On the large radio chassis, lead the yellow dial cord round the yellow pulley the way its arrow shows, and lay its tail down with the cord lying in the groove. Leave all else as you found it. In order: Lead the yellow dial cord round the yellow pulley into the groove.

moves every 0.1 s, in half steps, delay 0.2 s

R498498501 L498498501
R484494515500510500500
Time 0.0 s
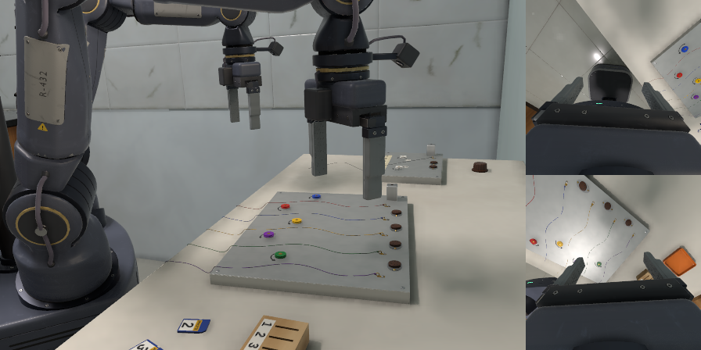C515 R522545386500600500538500408110e444474384 L487541492500600500538500408110e412474511

R463488534500524500500
R447482547500532500500
R444480552500536500500
R444482552500536500500
R444482552500536500500
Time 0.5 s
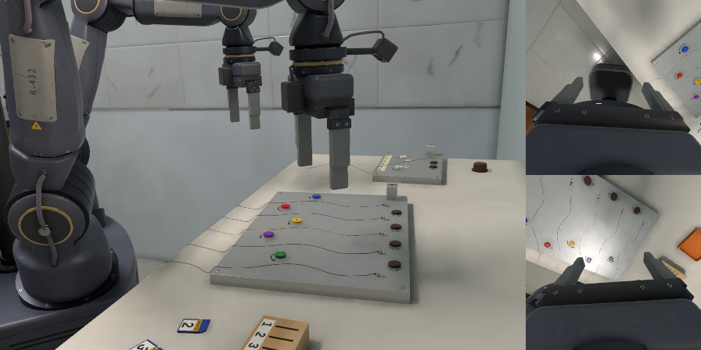C515 R514542394500600500521500402110e438473384 L487541492500600500538500408110e412474511

R445482550500536500500
R445484550500536500500
R445484550500536500500
R445482550500536500500
R458486537502528500500
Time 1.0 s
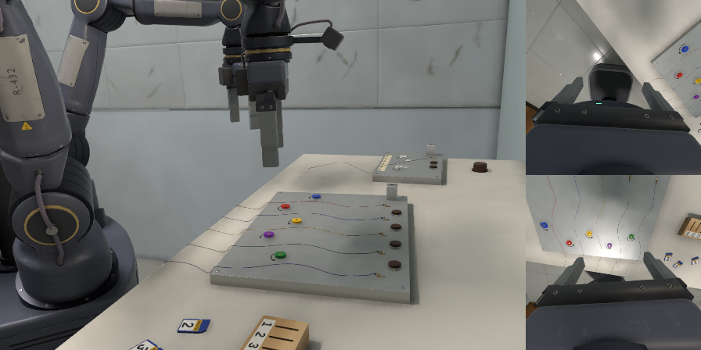C515 R498538409501600499483500401110e425472380 L487541492500600500538500408110e412474511

R481494518
hold
hold
R498498500
hold
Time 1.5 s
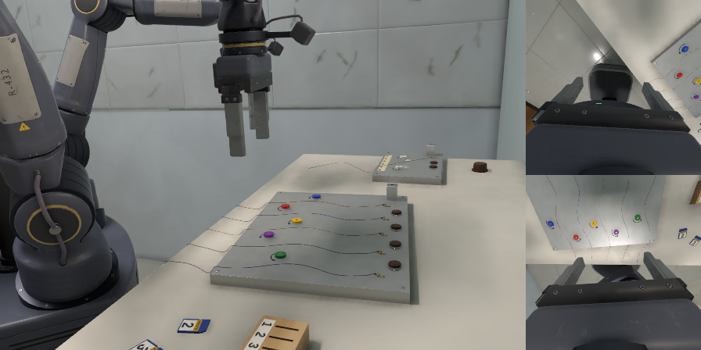C515 R493536414500600500471500404110e423472379 L488541492500600500538500408110e412474511

hold
R496496501
hold
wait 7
R471522520495502486484
R441544539490504473468
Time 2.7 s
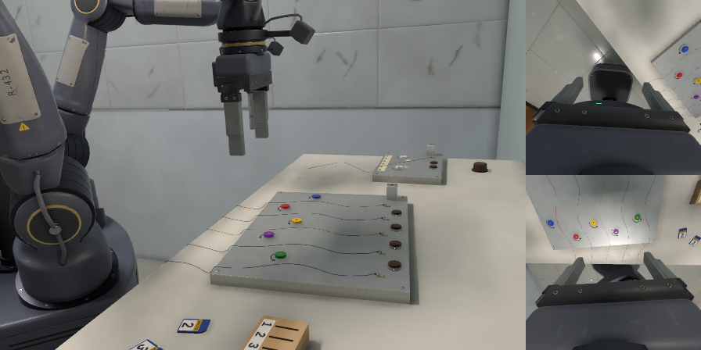C515 R492536414500600500471500404110e422472379 L487541492500600500538500408110e412474511

R430554545488504466500
R436556544488504466460
R441560539489504469460
R446562536489504469460
R449568533489504469472
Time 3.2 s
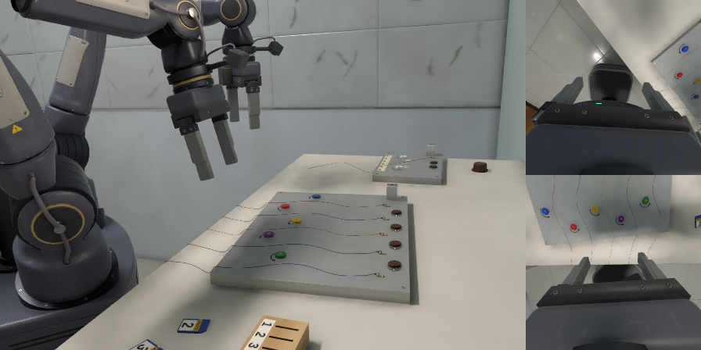C515 R477551425528595489468499405075e412474373 L487541492500600500538500408110e412474511

R454572530489504469470
R463574524491506471500
R472576520492506473500
R482574514492504473500e634496642
R490574508492504473500e602508681
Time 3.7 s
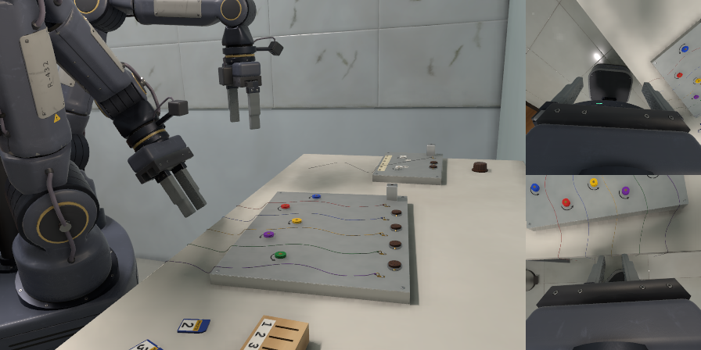C515 R466569432552583479464498407030e427472381 L487541492500600500538500408110e412474511

R493564504494504476500e559518681
R496534501497502487500e522516604
hold
hold
hold
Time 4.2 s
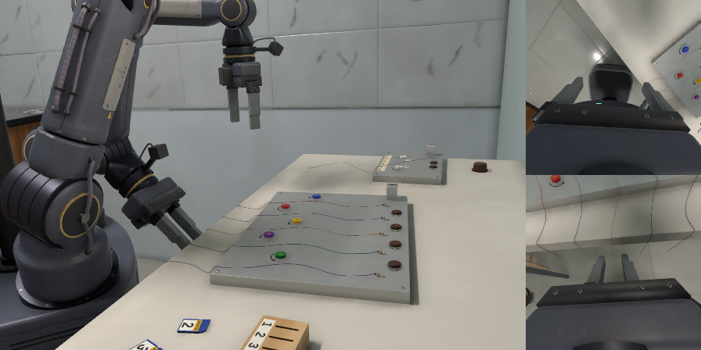C515 R465583433566570473462500407030e451474420 L487541492500600500538500408110e412474511

hold
hold
hold
R500500500
hold
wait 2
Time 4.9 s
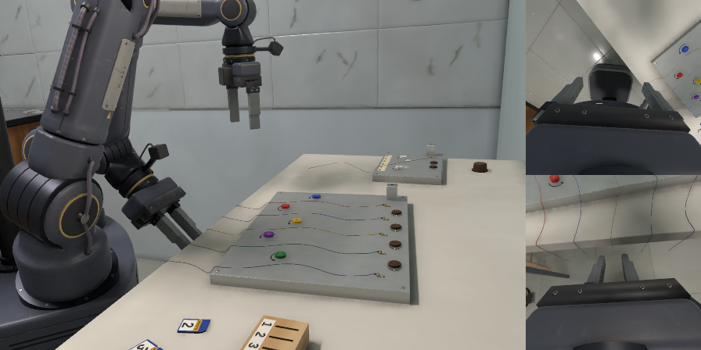C515 R465584433565571473462500408030e451474420 L487541492500600500538500408110e412474511

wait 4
R500502498500500498497
R515516489
R530528485500500500500
R533528483500500502497
R526518488500500500500
R512508493500500498497
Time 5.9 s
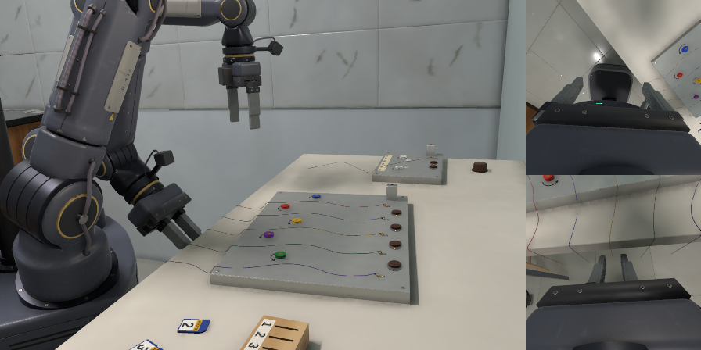C515 R469587432566571473462500408027e454476422 L487541492500600500538500408110e412474511

hold
R498498500500500500497
hold
R500498500500500500497
hold
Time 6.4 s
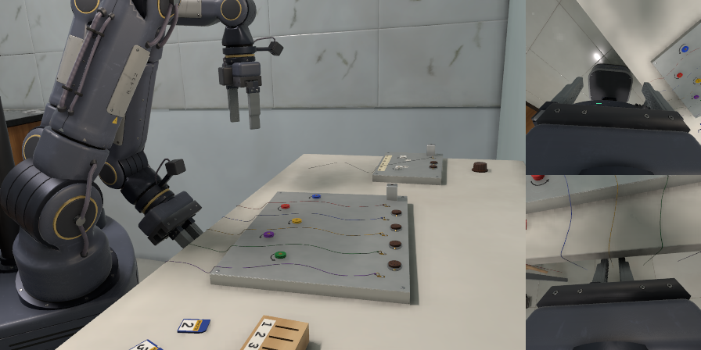C515 R472590430565571473462500408018e457477422 L487541492500600500538500408110e412474511

R498500500500500500497
hold
R498498500500500500497
hold
R498500500500500500497
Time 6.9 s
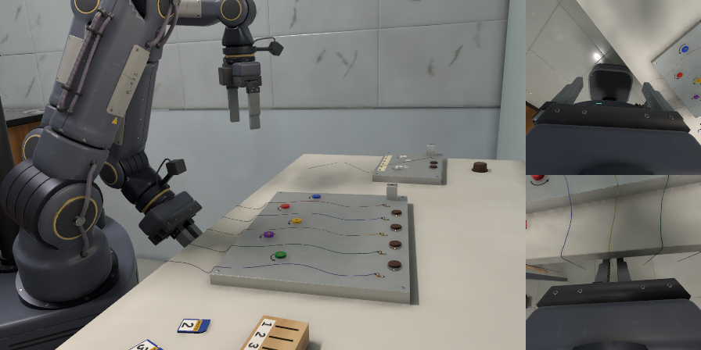C515 R472590430565571473462500408008e457477422 L487541492500600500538500408110e412474511

hold
hold
hold
hold
R498498500500500500496
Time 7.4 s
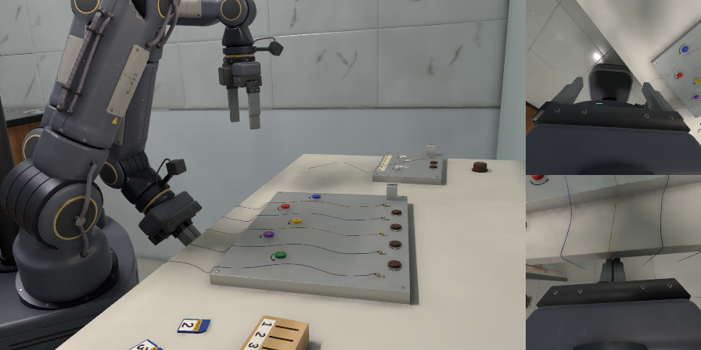C515 R472590430565571473462500408001e457477422 L487541492500600500538500408110e412474511

R488494505503502505500
R468486515507504514500
R456470520511508523500
R463452516512508528500
R468438513514508528500
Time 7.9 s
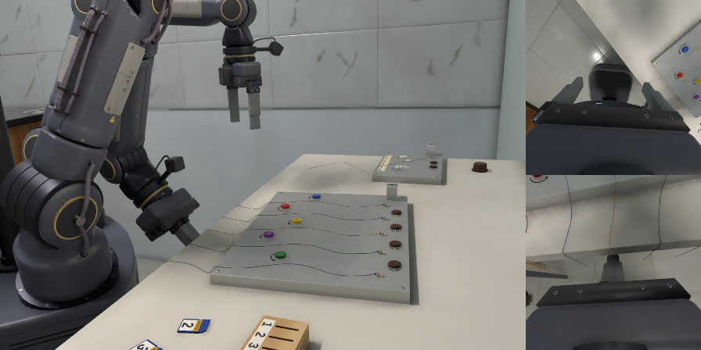C515 R469588431561574473460500408000e454475418 L488541492500600500538500408110e412474511

R467430519514508526500
R471438534514508526500
R490458551514508528500
R508478560514510528500
R518492562514510526500
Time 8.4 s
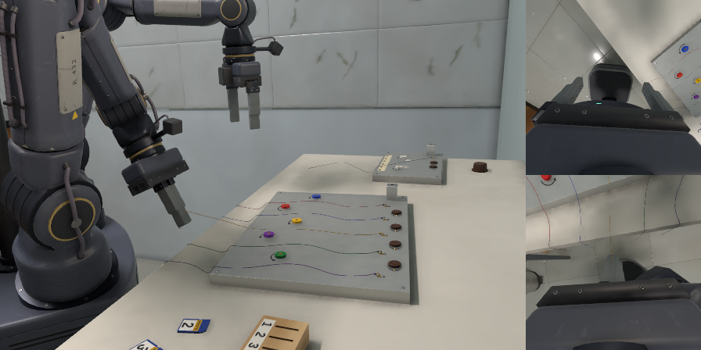C515 R460572438536591481453501412000e435471388 L487541492500600500538500408110e412474511

R523496559515508524500
R525498558515508524500
R521506548517508523500
R507522529517508523500
R495528511514506518500
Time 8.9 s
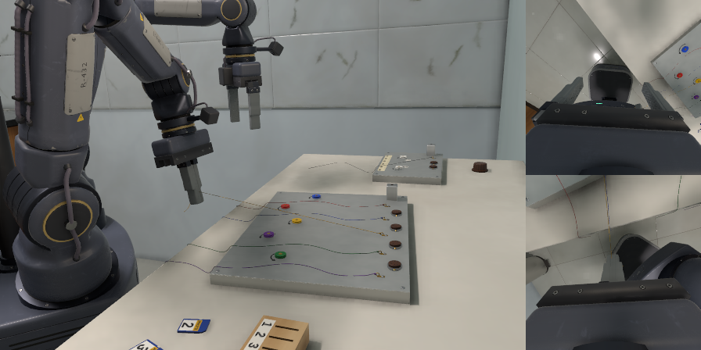C515 R466570455511599492445500416000e445472394 L487541492500600500538500408110e412474511

R493524502508504510500
R494516501
hold
R496502499
hold
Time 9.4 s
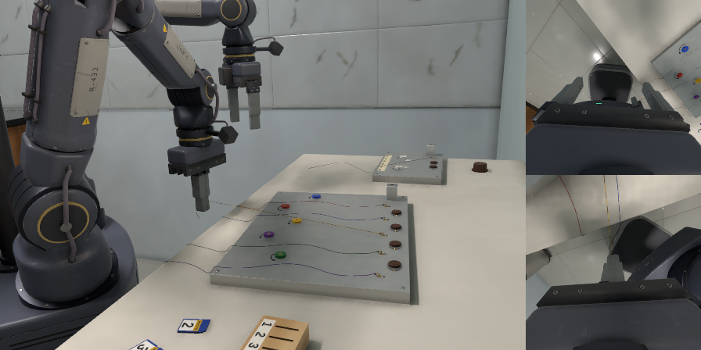C515 R466576457500600500442500418000e448473395 L487541492500600500538500408110e412474511

hold
hold
hold
hold
hold
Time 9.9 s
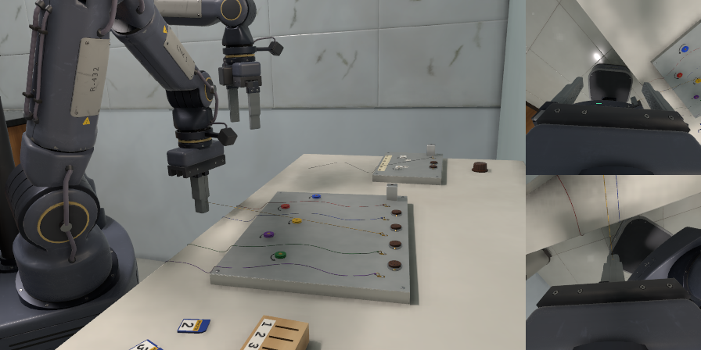C515 R465576457500600500442500418000e448473395 L487541492500600500538500408110e412474511

hold
hold
hold
hold
hold
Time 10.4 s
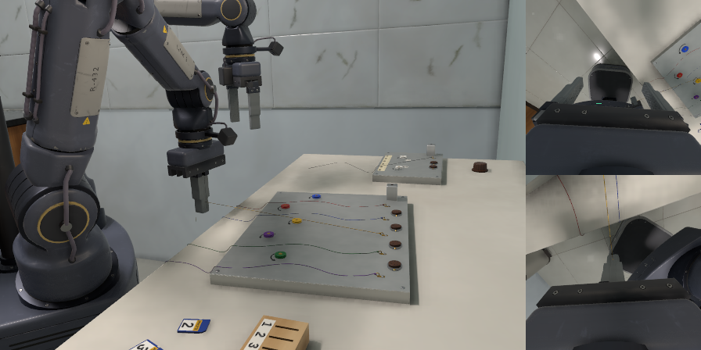C515 R465576457500600500442500418000e448473395 L487541492500600500538500408110e412474511

R493498494500498500500
R489498487500494500500
R483498477500488500500
R479498468500484500500
R472492456500476500500
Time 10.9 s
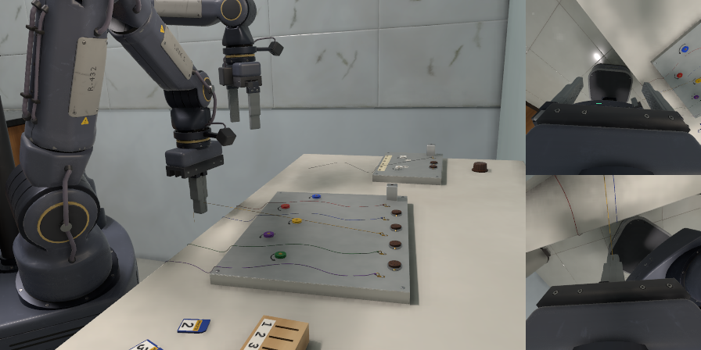C515 R464576455500600500445500417000e445472393 L487541492500600500538500408110e412474511

R468486445500468500500
R469478431500460500500
R474474420500456500500
R481474407498452500500
R487478400498446501500
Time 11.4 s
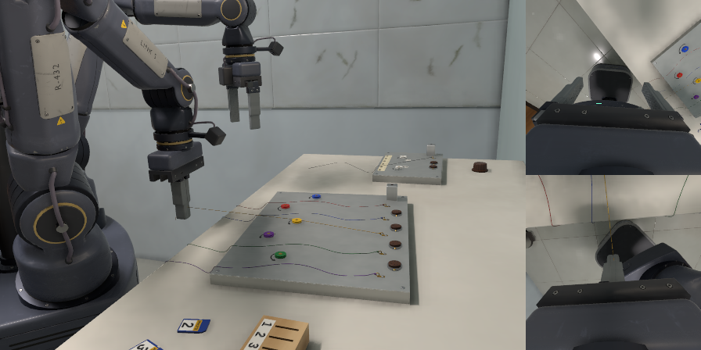C515 R457573440501600500471500404000e425472379 L487541492500600500538500408110e412474511

R493486400498444501500
R503494402498446500500
R515498403498448500500
R525500403498446501500
R536500404498444501500
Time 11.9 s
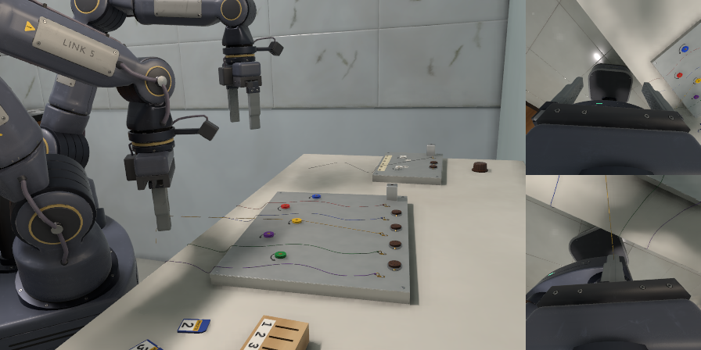C515 R456569416501600501516501401000e401477371 L487541492500600500538500408110e412474511

R544498410498446500500
R553498416496448499500
R562498420496446499500
R568498430496446499500
R578498434499444498500
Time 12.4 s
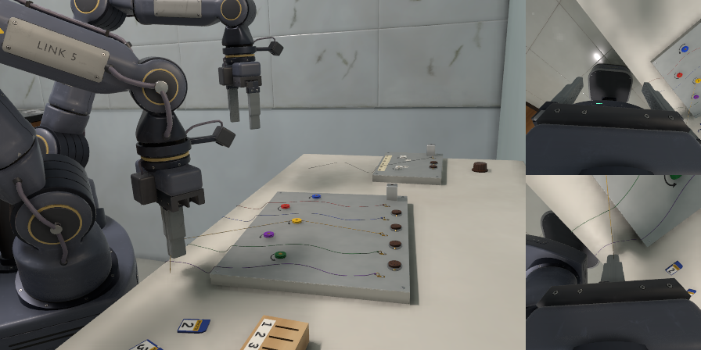C515 R466569392500600501562501422000e399478370 L487541492500600500538500408110e412474511

R584498442499444498500
R587498453496446499500
R591498462496446499500
R595498472499446498500
R594498484499446498500
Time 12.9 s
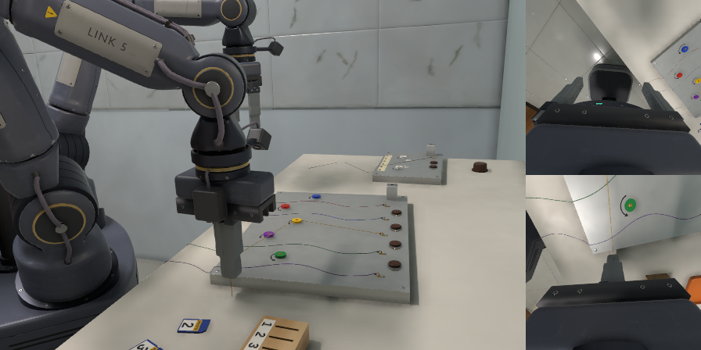C515 R487569376499600501593501462000e419473376 L487541492500600500538500408110e412474511

R598498493499444498500
R596498503498444500500
R592498512498446500500
R593498525499446498500
R587498531500448498500
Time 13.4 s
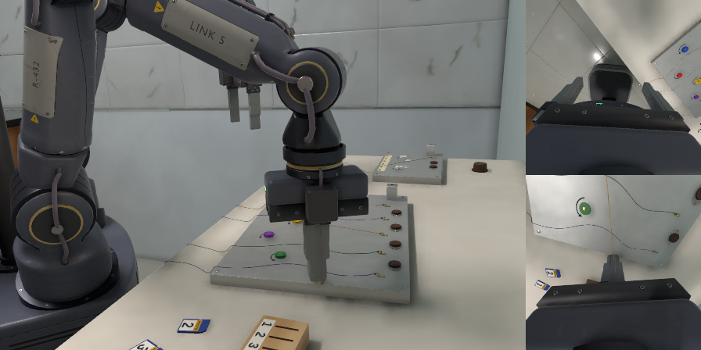C515 R514569372499600500599501513000e447474390 L488541492500600500538500408110e412474511

R567498537500456498500
R548500538500464498500
R525500533499476498500
R512500528498484500500
R502500517500492500500
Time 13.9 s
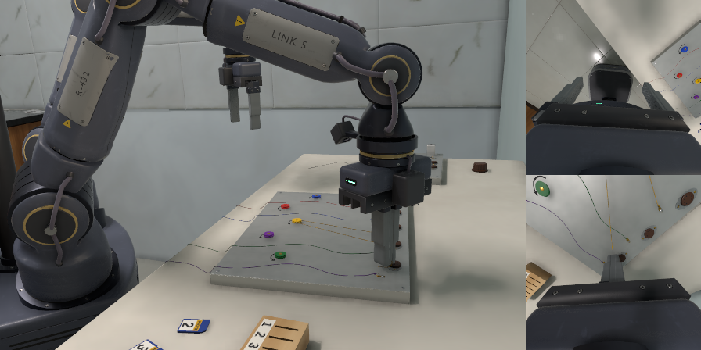C515 R535569381500600500583500556000e464481396 L488541492500600500538500408110e412474511

hold
R498498501500500498500
hold
hold
hold
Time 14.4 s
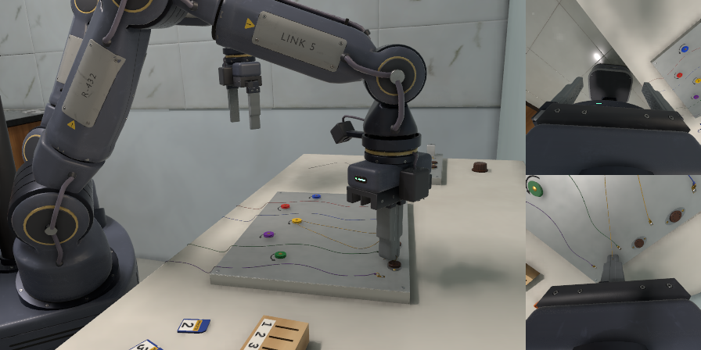C515 R536569384500600500579500561000e464481397 L487541492500600500538500408110e412474511

hold
hold
R496496499
hold
hold
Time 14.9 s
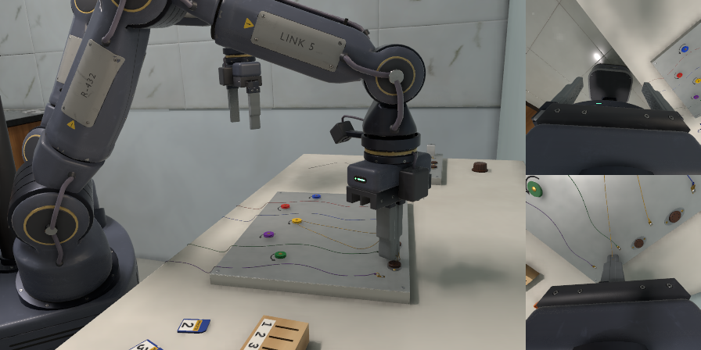C515 R536569384500600500579500561000e464481397 L488541492500600500538500408110e412474511

hold
hold
hold
hold
hold
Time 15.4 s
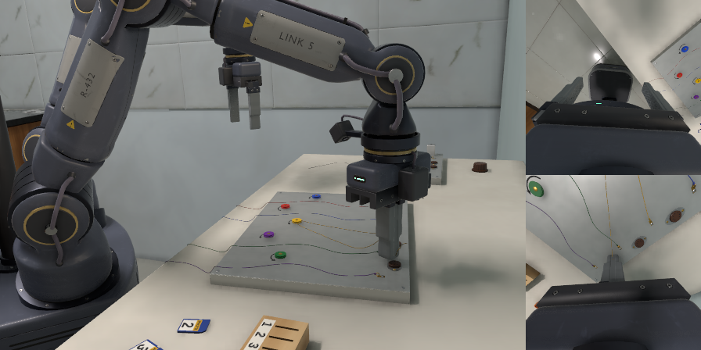C515 R536569384500600500580500561000e464481396 L488541492500600500538500408110e412474511

hold
hold
hold
hold
hold
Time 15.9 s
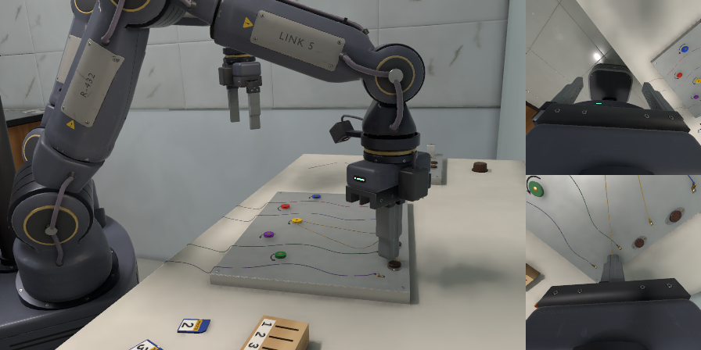C515 R536569384500600500580500561000e464481396 L488541492500600500538500408110e412474511

hold
hold
hold
hold
hold
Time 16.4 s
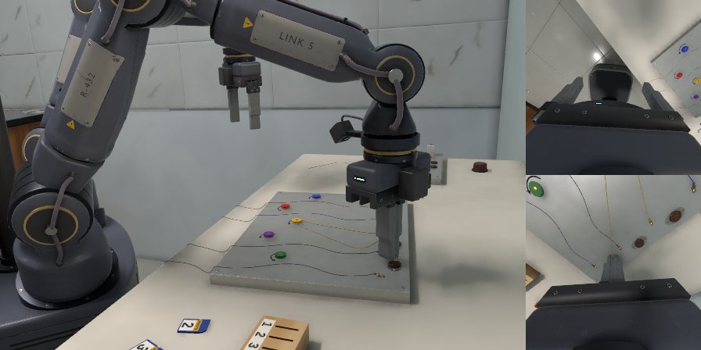C515 R536569384500600500580500561000e464481396 L488541492500600500538500408110e412474511

hold
hold
hold
hold
hold
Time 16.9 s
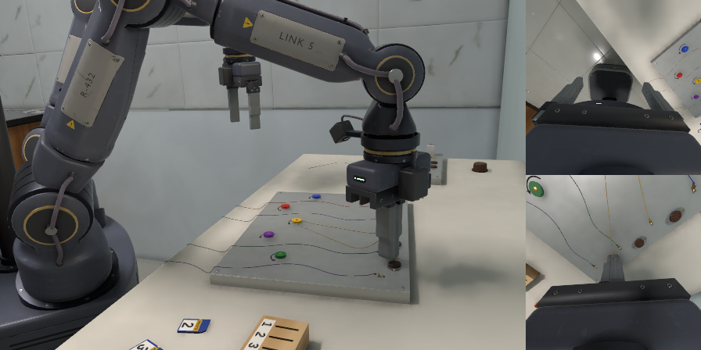C515 R536569384500600500580500561000e464481396 L488541492500600500538500408110e412474511

hold
hold
hold
hold
hold
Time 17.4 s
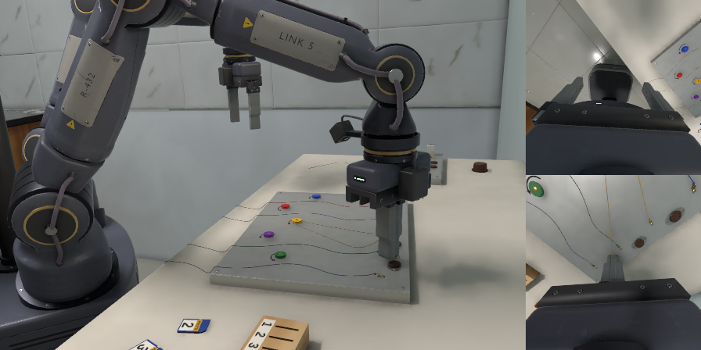C515 R536569384500600500580500561000e464481396 L488541492500600500538500408110e412474511

hold
hold
hold
hold
R498498501500500500518
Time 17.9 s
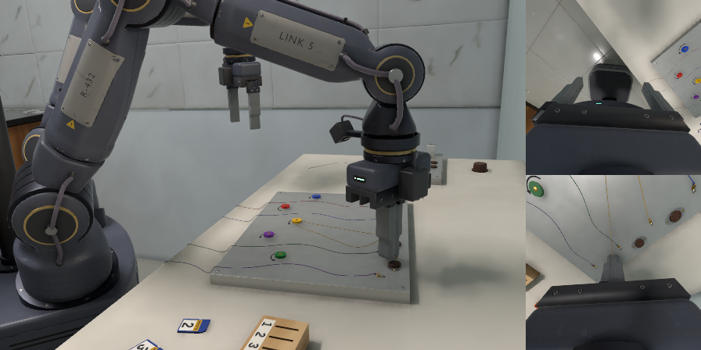C515 R536569384500600500580500561000e464481396 L488541492500600500538500408110e412474511

hold
hold
hold
hold
hold
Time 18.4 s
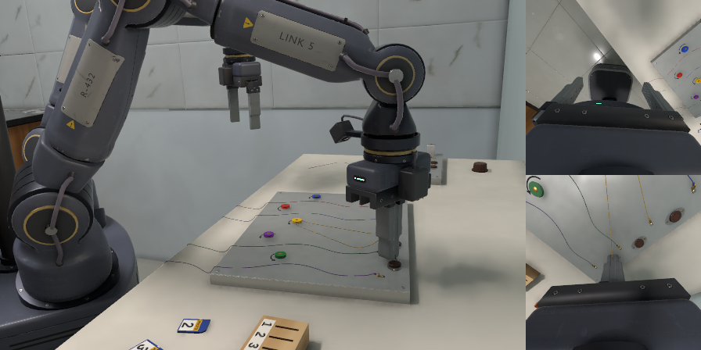C515 R536569384500600500580500561004e464481396 L488541492500600500538500408110e412474511

hold
hold
R498476501500500500504
R497452503500500500527
R488428516
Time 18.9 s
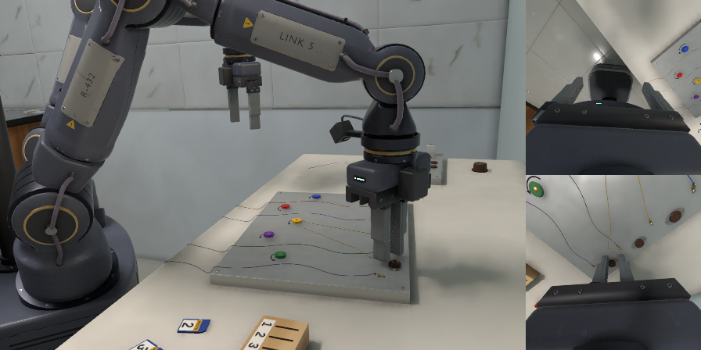C515 R536569384500600500580500561022e463481396 L488541492500600500538500408110e412474511

R476418531500500500534e461478507
R467422543
R466432547
R476462529
R491486512
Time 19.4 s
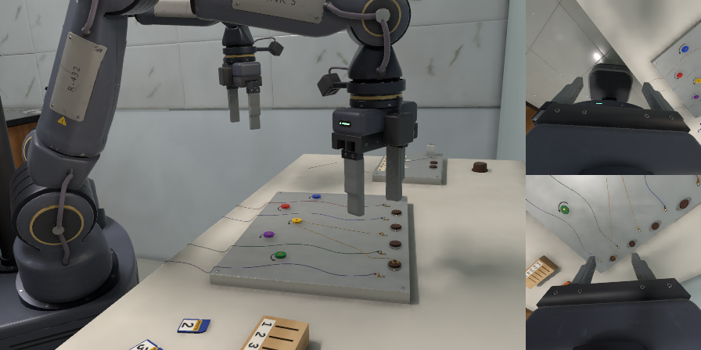C515 R531550391501600500580500561070e453475396 L487541492500600500538500408110e412474511

hold
hold
hold
hold
hold
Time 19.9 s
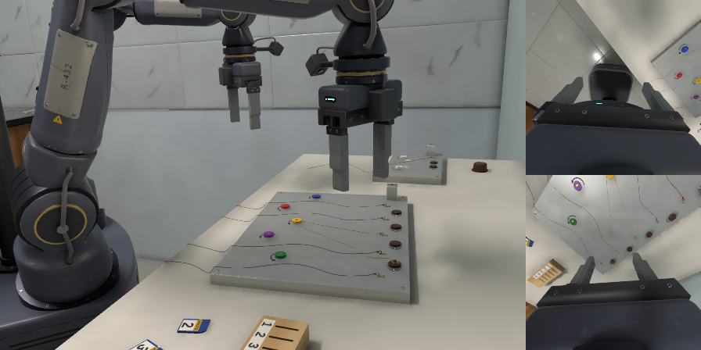C515 R529547394500600500580500561070e452475396 L488541492500600500538500408110e412474511

hold
hold
hold
hold
hold
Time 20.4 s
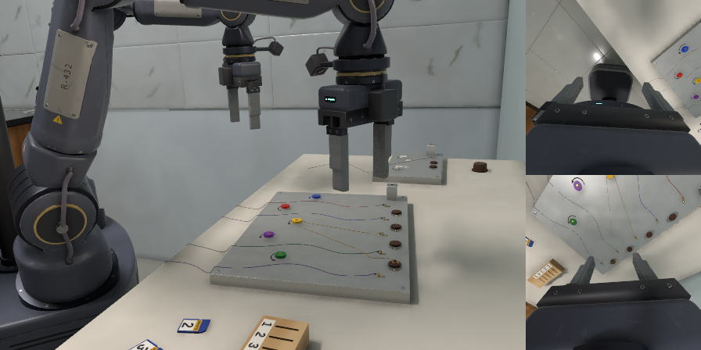C515 R529547394500600500580500561070e452475396 L488541492500600500538500408110e412474511

hold
hold
hold
hold
hold
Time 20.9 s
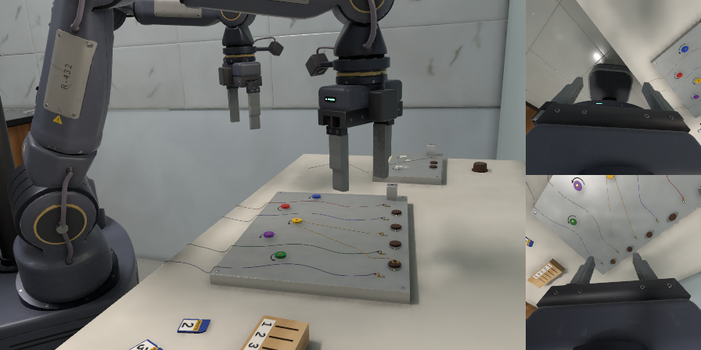C515 R529547394500600500580500561070e452475396 L488541492500600500538500408110e412474511

done
